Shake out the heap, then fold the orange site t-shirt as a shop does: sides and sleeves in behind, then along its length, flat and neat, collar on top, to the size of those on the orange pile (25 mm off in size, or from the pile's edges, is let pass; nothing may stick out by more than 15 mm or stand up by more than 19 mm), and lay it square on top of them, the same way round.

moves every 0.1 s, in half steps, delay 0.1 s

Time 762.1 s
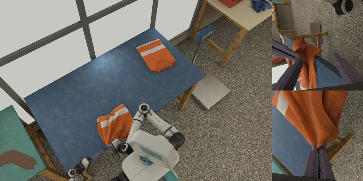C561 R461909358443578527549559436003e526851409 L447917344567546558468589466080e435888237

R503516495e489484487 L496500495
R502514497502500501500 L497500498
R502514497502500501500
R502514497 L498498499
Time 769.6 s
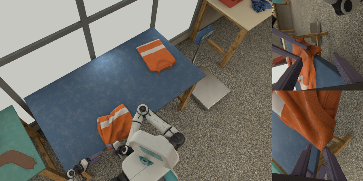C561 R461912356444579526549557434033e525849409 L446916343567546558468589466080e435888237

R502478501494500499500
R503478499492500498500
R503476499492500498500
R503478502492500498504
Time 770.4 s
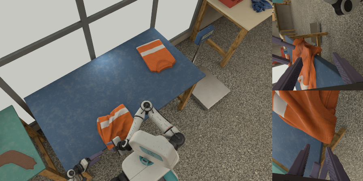C561 R463903357446583516548545425041e531847414 L446916343567546558468589466080e435888237

R509482512481514501500
R512482516482512499500e528514520
R513482519482512499500
R515482522481512501504
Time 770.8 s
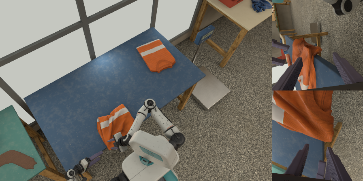C561 R465898360448585509540534415046e538850419 L446916343567546558468589466080e435888237

R517482523479514500500
R519482524479514500503
R518482526481512501500
R518484529481512501500
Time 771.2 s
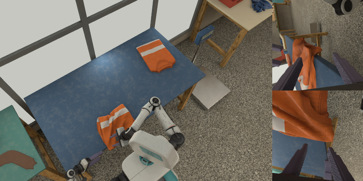C561 R469894366448585501531520407053e548852425 L446916343567546558468589466080e435888237

R521486528480514498500
R521488528479514500505
R521488528479512500500
R524492527479512500500 L500500500
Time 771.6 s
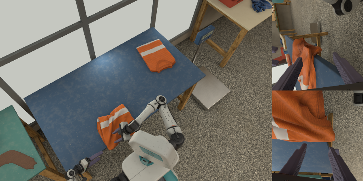C561 R474891372447585493522505402058e560855429 L446916343567546558468589466080e435888237

R523494524481514501500
R523496524480516498505
R524498523477518496500
R527502525473522494504
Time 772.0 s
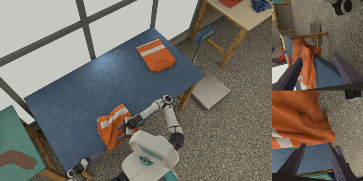C561 R479890377447583485510489401063e571858431 L446916343567546558468589466080e435888237

R529502526473524494500
R530500524473524494503
R532500525475524495500
R531502527475524495503
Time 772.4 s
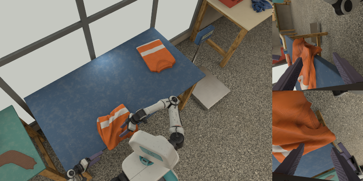C561 R486890383446582479491469405070e584861431 L446916343567546558468589466080e435888237

R534504526473522494500
R534502526473522494503
R535502527473524494500
R535502527474524493503
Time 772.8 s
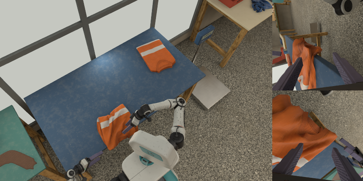C561 R494891389445579472473451417076e598863429 L446916343567546558468589466080e435888237

R534502526476522493500
R534504526475522495503
R534504526475522495500
R533504523475522495503
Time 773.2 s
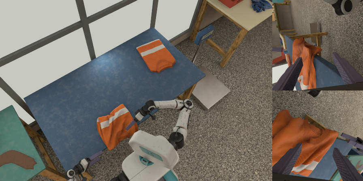C561 R501892394443575467458438434082e611863424 L446916343567546558468589466080e435888237

R531504522475522495500
R530504519476522493503
R530504519476522493500
R529504518477520496500
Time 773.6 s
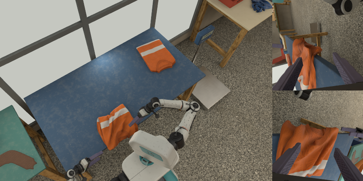C561 R508892399440571463445430454088e622861419 L446916343567546558468589466080e435888237

R527504517477520496500
R523504515481516496500
R523506513488508500500
R523508513495500504503
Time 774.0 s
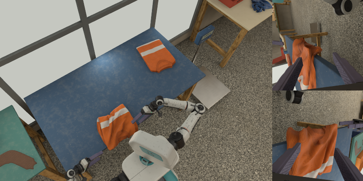C561 R514893402436566460440425471088e630858414 L446916343567546558468589466080e435888237

R523512513497498505500
R521514512498498503500
R522516510498498503500
R520516509497498505500
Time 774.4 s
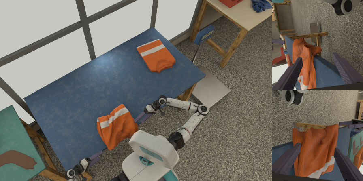C561 R518896405435563458443423472091e634855410 L446916343567546558468589466080e435888237

R519518511497500505500
R519520511498500503500
R518522508498498503500
R517522510498498503500
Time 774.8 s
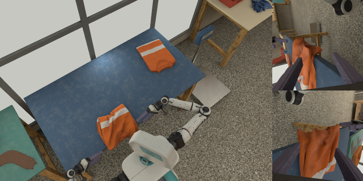C561 R523901407433560456447420473091e637853407 L446916343567546558468589466080e435888237

R516522509498500503500
R515522506498500503500
R514524508498498503500
R514524508498498503500
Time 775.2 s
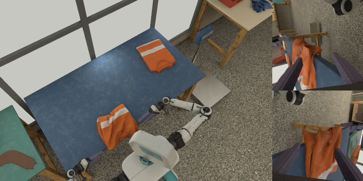C561 R526906409431557455449418474091e638852406 L446916343567546558468589466080e435888237

R515522506498500503500
R513518505499500502500
R505510503
R500504500
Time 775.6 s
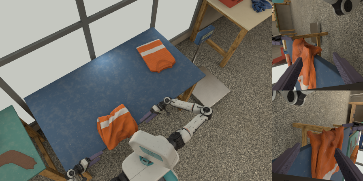C561 R528909410430555454451417474091e639852406 L446916343567546558468589466080e435888237

hold
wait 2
R500500500499500502500
hold
hold
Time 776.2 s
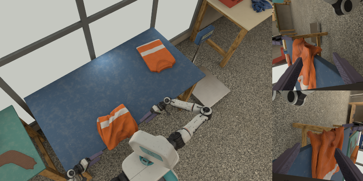C561 R528910410430555454451416475091e639852406 L446916343567546558468589466080e435888237

Re501510498 Le502500501
hold
Re501516494
hold
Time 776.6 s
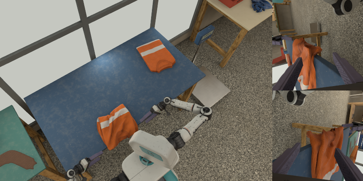C561 R528909410430555454451416475091e639854405 L446916343567546558468589466080e435888237

Re503516495
Re501526494
Re502528492 L500500500
Re500534491
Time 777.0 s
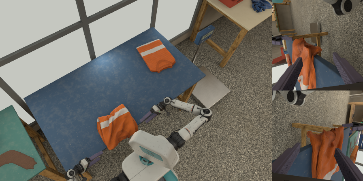C561 R528909410430555454451416475091e640859404 L446916343567546558468589466080e435888237

Re500544488
Re496552486
Re494560483
Re489564482
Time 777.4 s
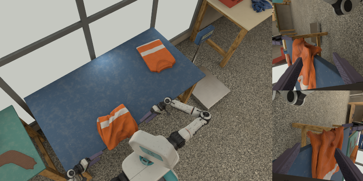C561 R528909410430555454451416475091e639870401 L446916343567546558468589466080e435888237

Re485564482
Re479566481
Re474566481
Re471564482
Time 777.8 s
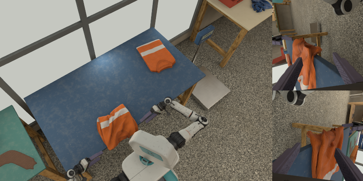C561 R528909410430555454451416475091e635884396 L446916343567546558468589466080e435888237

Re467562481
Re462560481
R504508500
R510518503499498502500e492518486
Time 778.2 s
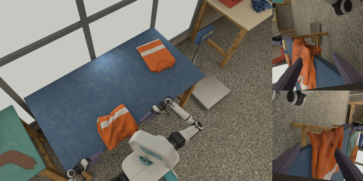C561 R528910410430554454451416475091e629896392 L446916343567546558468589466080e435888237

R511522504498498503500
R510520506498500503500
R509520505498500503500
R509520505
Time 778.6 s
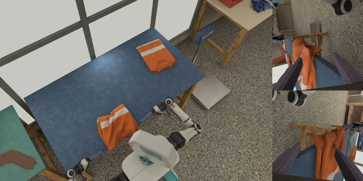C561 R531914411429552453454415476091e629898389 L446916343567546558468589466080e435888237

R508518502499498502500
R508516502499498502500
R503510502
R502504501
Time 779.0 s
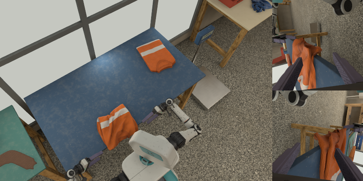C561 R533918412428551452455414476091e629899388 L446916343567546558468589466080e435888237

hold
hold
R497496498 L504496505500502500500
R491490495497498501497 L509492509498502499500
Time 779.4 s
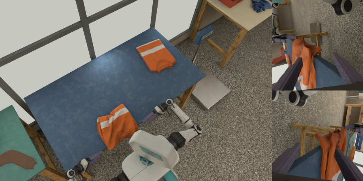C561 R532918411429551452455414476091e629899388 L447916344567546558468589466080e435888237

R487488495497496501500 L509490512498502499500
R488488493497496501500 L510490515498504499500
R487488490497496501500 L512490516
R486488492497496501497 L512490516501504498500
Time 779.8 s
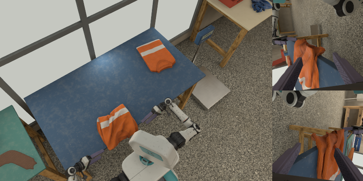C561 R530915410430549449456413476088e627899391 L449914347569547556468588466080e432888240

R484486491496496503500 L515490515501504498500
R484488488496496503500 L515492515499504497500
R484490488497496501500 L515492518499504497500
R482490487497494501497 L515492518499504497500
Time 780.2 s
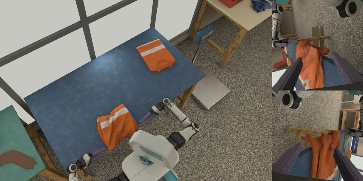C561 R526913408431547445458412477085e624899393 L452912350571545553468589467080e430889244

R482490487496494503500 L516494516499504497500
R482492487496494503500 L517494514499504497500e490502517
R480494487497494501500 L517494514499506497500
R480494487497496501500 L515496513
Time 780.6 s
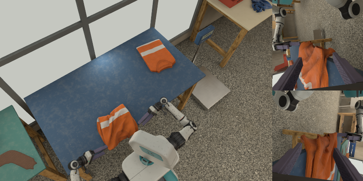C561 R522911405433545441460411477082e620901396 L456911354574544550469589467080e428890249

R481498485497496501500 L516500512500502500500
R479502484497498501497 L517500510500502500500
R479504484 L515502511
R480504482 L513506510
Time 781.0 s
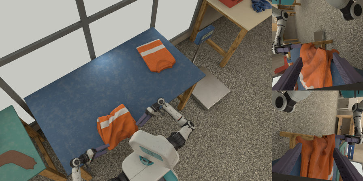C561 R517911401434544439461411478082e617902396 L460911356575544549469589467080e428892251

R481506480 L514508508
R483508481 L514506508
R483510481 L514506508
R482508483 L513508510
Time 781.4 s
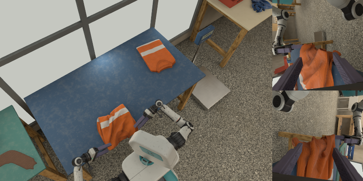C561 R513913397434544439461411478079e615904395 L463912358575544549468589467080e429893253

R484506484 L513506510
R485506485 L513504510
R485506485 L514506508
R485504487 L514506508
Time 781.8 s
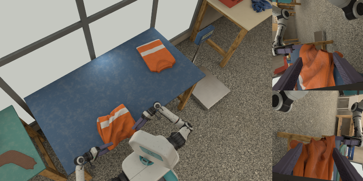C561 R510914394434544439461411478079e614906394 L466914360575544549469589467080e429895254

R486504488 L514504508
R488504489 L512502507
R490504490 L511502509
R489504491 L509504508
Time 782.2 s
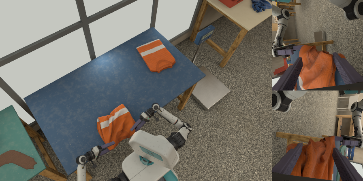C561 R507915391434544439461411478079e612907394 L469914362575544549469589467080e430897256

R491504492 L510504506
R492502493 L509502505
hold
R498500499 L502500501
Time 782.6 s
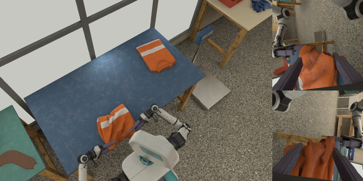C561 R505915390434544439461411478079e611908393 L470915363575544549469589467080e430897256

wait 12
R502500501500500500489 L498500499500500500489
R502500501500500500478 L497500498500500500477
R503500504
R503500504500500500472 L498500499500500500466
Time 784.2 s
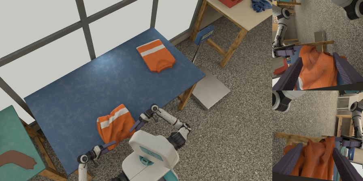C561 R506915390434544439461411478063e611907394 L470915363575544549469589467079e430897256

L497500498
R501500503500500500488 L497500498500500500486
R503500504 L497500498
R503500504500500500489 L496500500500500500488
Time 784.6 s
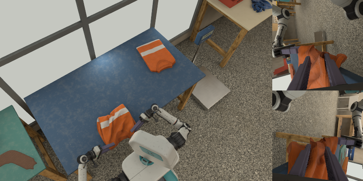C561 R506915391434544439461411478034e612907394 L469915362575544549469589467034e430897256

R502500501
R502500501500500500488 L498500499500500500489
R503500502 L497500498
R503500502500500500494 L497500498500500500494
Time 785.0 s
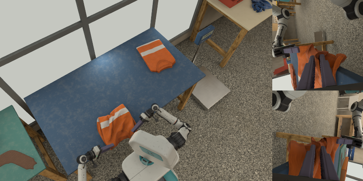C561 R506915391434544439461411478011e612907394 L469915362575544549469589467011e430897256

R501500503500500500494 L497500498500500500494
R501500503
L498500499
hold
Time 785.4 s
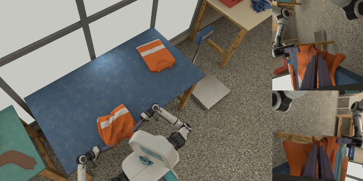C561 R507915392434544439461411478005e612907394 L468915362575544549469589467004e430897255

R500500500500500500490
hold
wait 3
R499492502496502500500 L499492502497498496500
R498482503492504498500 L498484503495496493500
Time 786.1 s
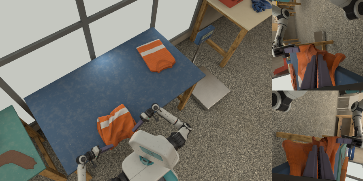C561 R507915392434543439460410479004e612907394 L468914362575544549470589466004e430896256

R497478505490504494500 L495478504493496492500
R497478505490504494500 L494478506491494491500
R496476507489506496500 L494476506492494489500
R495472509487508495500 L494472506492494489500
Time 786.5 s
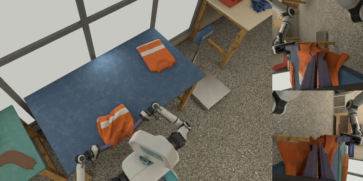C561 R506910393433541438457411488004e611906396 L467909363576541550478589460004e429896257

R494470510485508494500 L493472508491492488500
R494470510485508494500 L494472510491492488500
R491470511486508492500 L491468511491492488500
R490466513486508492500 L491466511490492485500
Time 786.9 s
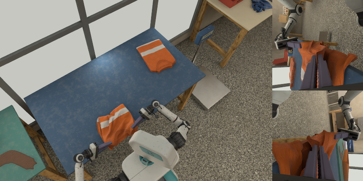C561 R505903395431538438452413500004e610904399 L465903365577538551488587453004e427894258

R492466514483508493500 L490466513490490485500
R492464514483510493500 L490466513488490484500
R489462515483510493500 L489464512488492484500
R488462516482510492500 L488464514488490484500
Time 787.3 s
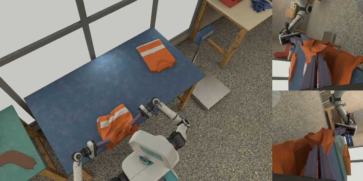C561 R503895398429534438447416514004e608903402 L463895368578534553502583445004e425893261

R488462516482510492500 L488462516488490484500
R489460519482510492500 L488460516488490484500
R487458520479510493500 L486458517489490482500
R487458520478510494500 L485458519488490480500
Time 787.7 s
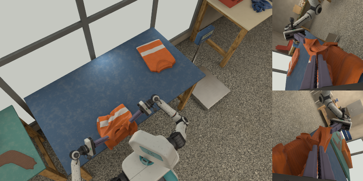C561 R500886403427530439444423530004e605900406 L460886371577529556516577438004e422891264

R487458520476512493500 L486458522488490480500
R485456523476512493500 L483456522488490480500
R484456525478510494500 L482456524489488478500
R481456526478510494500 L481456526489488478500
